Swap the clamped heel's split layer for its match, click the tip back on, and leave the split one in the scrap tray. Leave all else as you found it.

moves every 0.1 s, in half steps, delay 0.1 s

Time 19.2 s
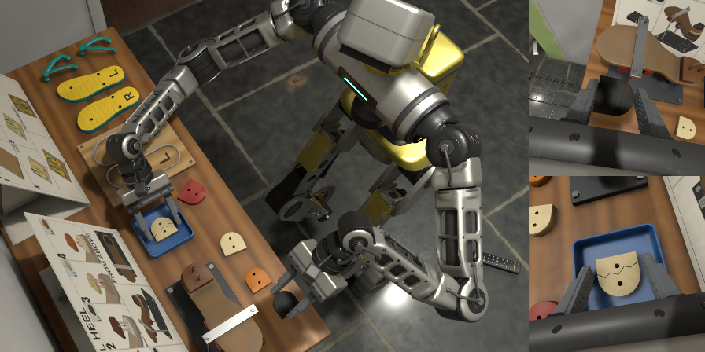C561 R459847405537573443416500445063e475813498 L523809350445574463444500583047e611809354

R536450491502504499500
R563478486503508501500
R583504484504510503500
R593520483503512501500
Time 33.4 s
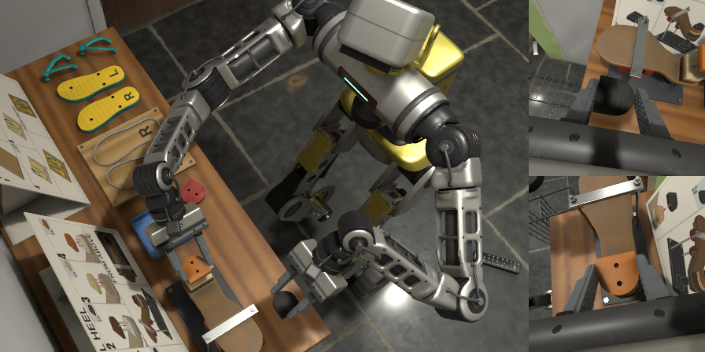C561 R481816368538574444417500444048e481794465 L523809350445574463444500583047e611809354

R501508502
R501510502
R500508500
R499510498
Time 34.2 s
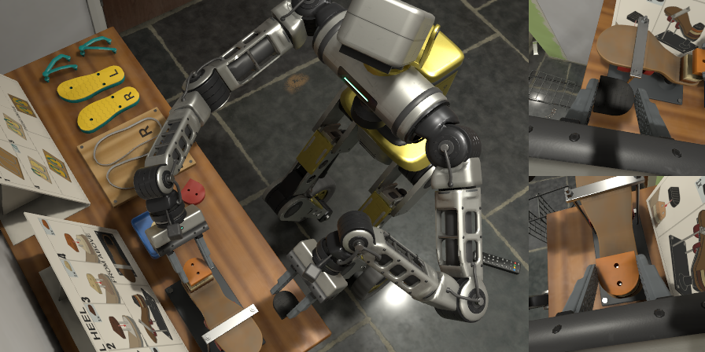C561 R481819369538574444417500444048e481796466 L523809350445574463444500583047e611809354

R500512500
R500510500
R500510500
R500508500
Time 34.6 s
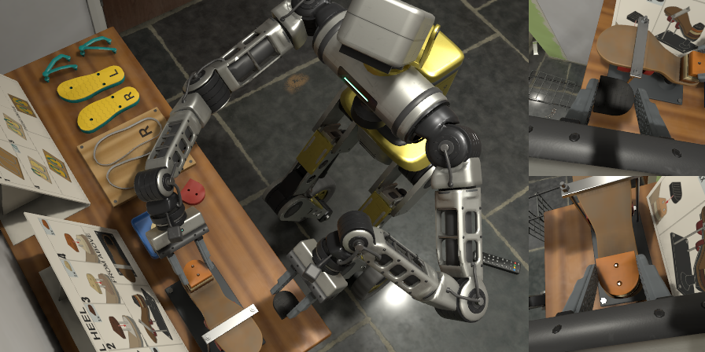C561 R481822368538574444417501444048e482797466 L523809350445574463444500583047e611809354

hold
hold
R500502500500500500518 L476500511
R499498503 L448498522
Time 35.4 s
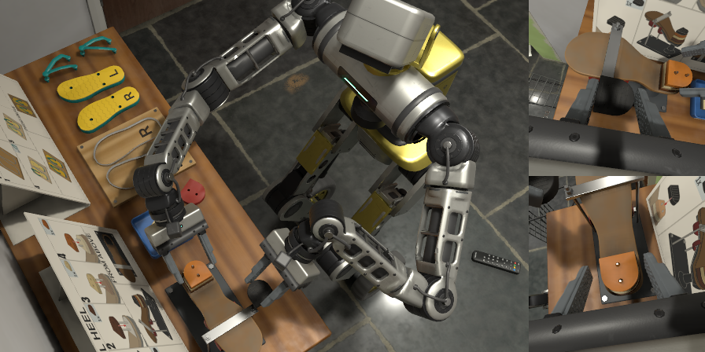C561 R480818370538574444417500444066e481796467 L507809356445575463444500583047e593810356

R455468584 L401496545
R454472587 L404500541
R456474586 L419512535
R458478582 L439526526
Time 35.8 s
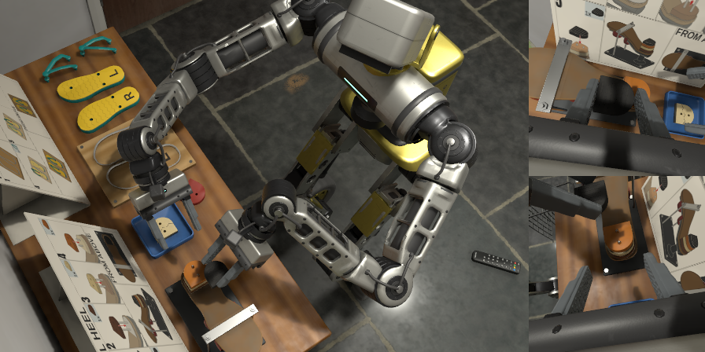C561 R471810387537574444417500445066e473797480 L486809366445575463444500583047e572807363

R466482567 L468534513
R477486545 L491536505
R489494522 L502524499
hold
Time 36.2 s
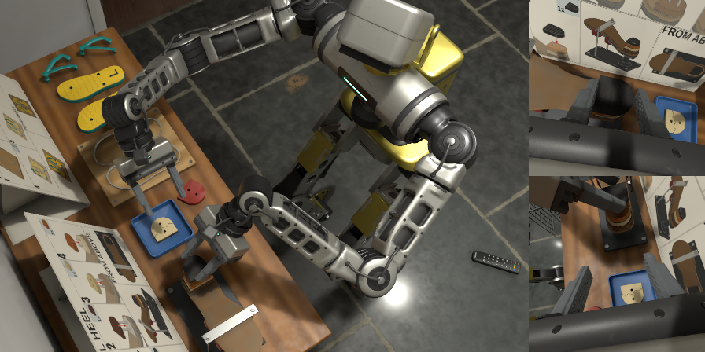C561 R463806401538574444417500444066e469797491 L478815370445574462444500583047e567809367

R500500500 L500500500
hold
hold
L500504500
L500510500
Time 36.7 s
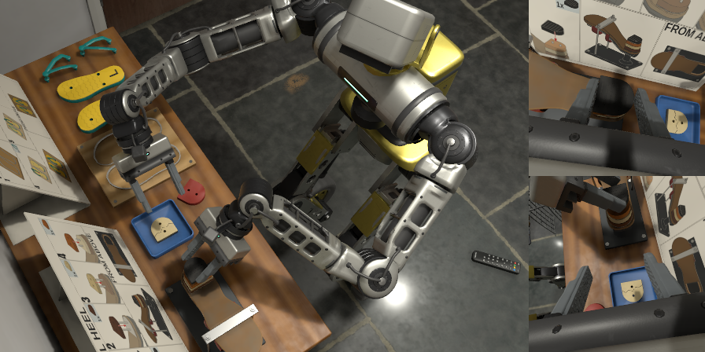C561 R463806402538574444417500444066e469797492 L478816369445574463444500583047e568809367

L500512500
L500512500e503512505
L500512500
L500512500
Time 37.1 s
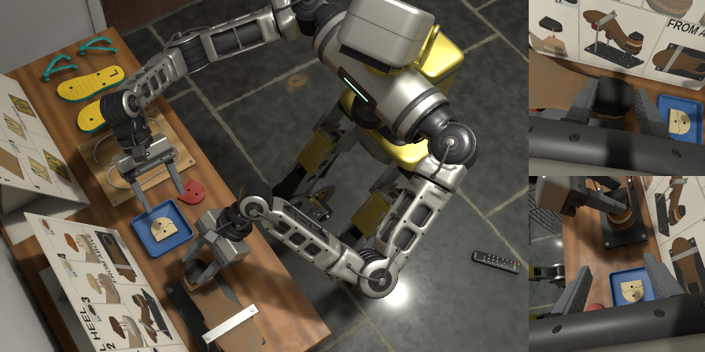C561 R463806402538574444417500444066e469797492 L478819370445575463444500583047e568811367

L500512500
L500518500
L500522500
L500528500
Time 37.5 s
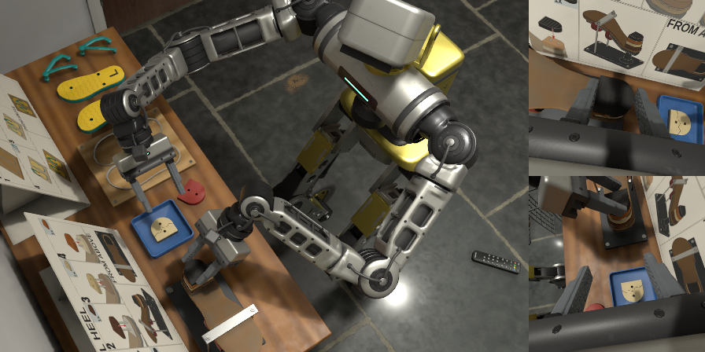C561 R463806402538574444417500444066e469797492 L478819370444573462444500583047e569812367

L500532500
L499536498
L499540498
L499502498501500497500
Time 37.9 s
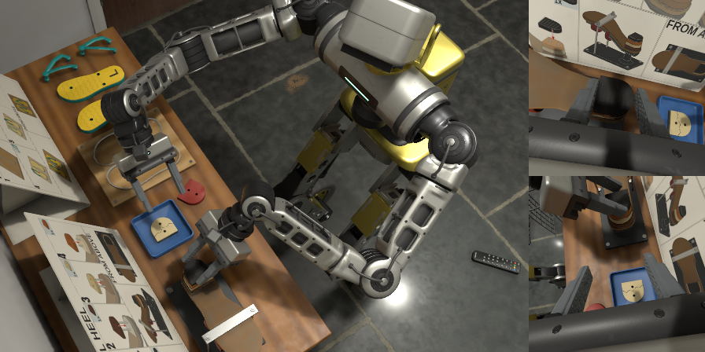C561 R463805402538574444417500444066e469797492 L478819370442572461444500583047e569812367

L499502498503500496500
L499502498503500496500
hold
hold
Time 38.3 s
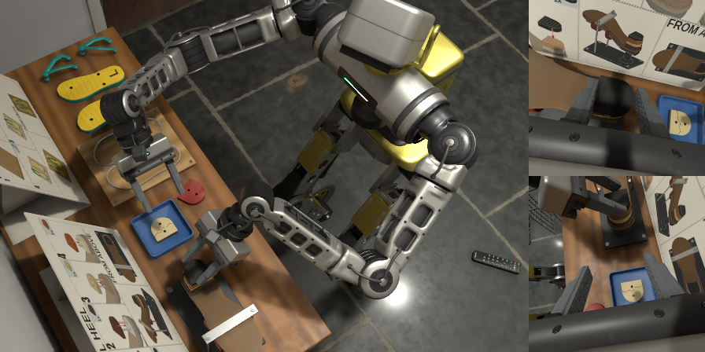C561 R463806402538574444417500444066e469797492 L478819370444573462444500583047e569812367

hold
L500500500501500497500
L500496500
hold
hold
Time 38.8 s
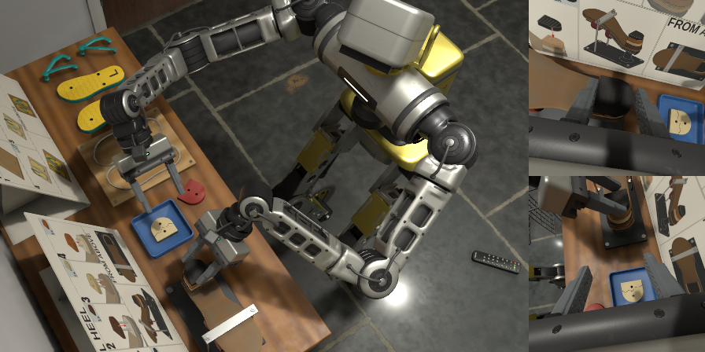C561 R463806402538574444417500444066e469797492 L478819370444574463444500583047e568811367

hold
L500496500500500500517
hold
hold
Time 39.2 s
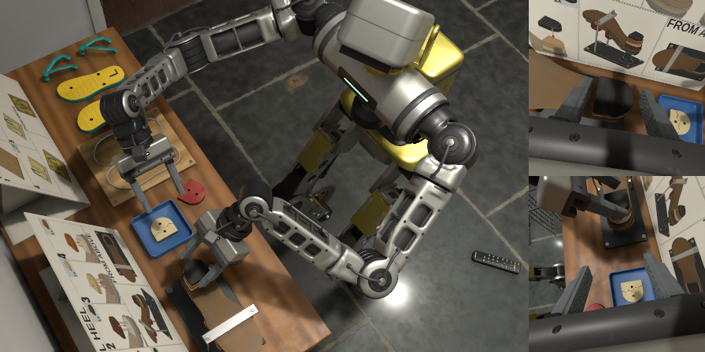C561 R463806402538574444417500444066e469797492 L478819369444574463444500583064e568811367

hold
L505488502
L512464505
L534448504
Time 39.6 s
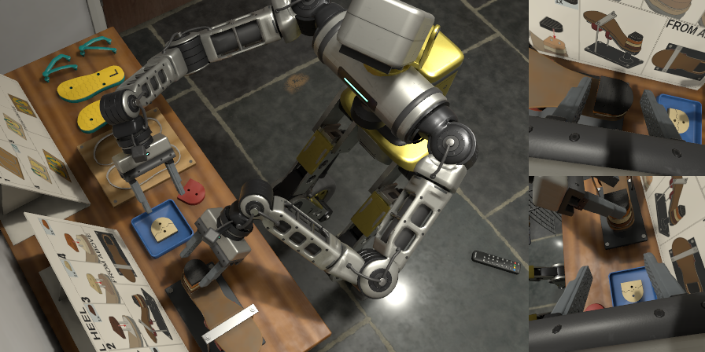C561 R463806402538574444417500444066e469797492 L479817370445574463444500583064e568810367

L564448501
L585452497
L592456497
L583464498e551470460
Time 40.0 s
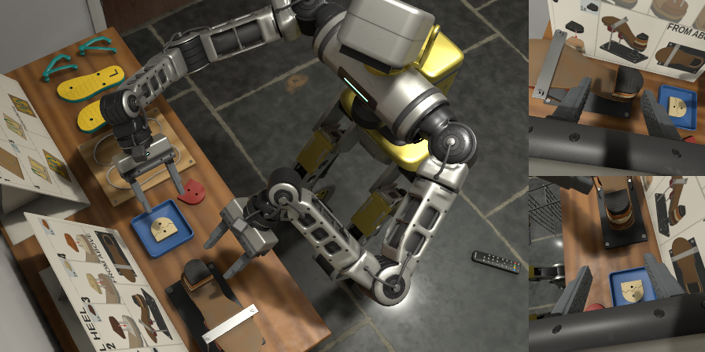C561 R463806402538574444417500444066e469797492 L493805370444574463444500583064e573808362

L563474498e547460461
L540484498e530472476
L518494499e513488491
hold
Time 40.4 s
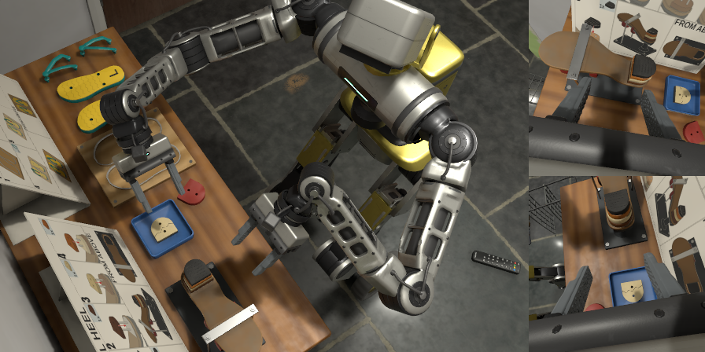C561 R463806402538574444417500444066e469797492 L505800370444574463444500583064e582802355

hold
hold
hold
hold
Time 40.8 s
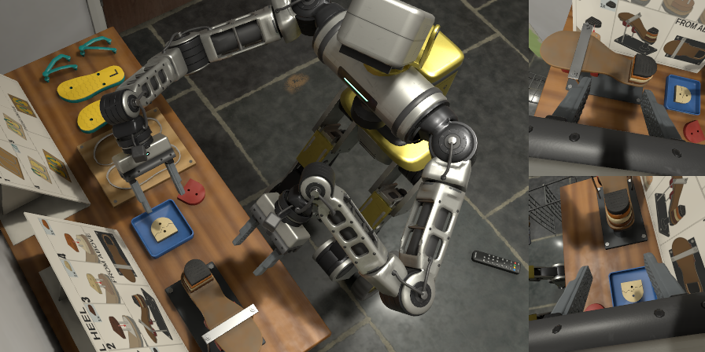C561 R463806402538574444417500444066e469797492 L505800370445574463444500583064e582801355

hold
hold
hold
hold
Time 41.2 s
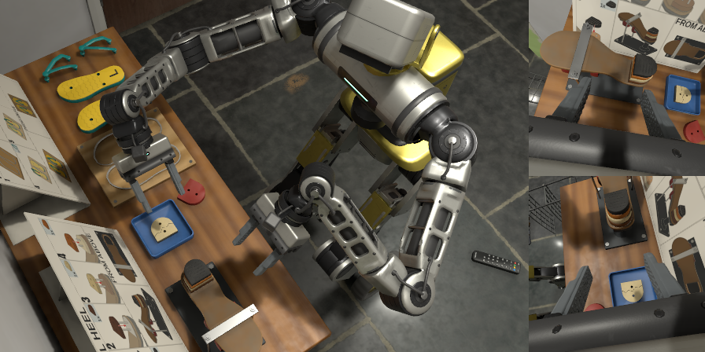C561 R463806402538574444417500444066e469797492 L505800370445574463444500583064e582801355

done
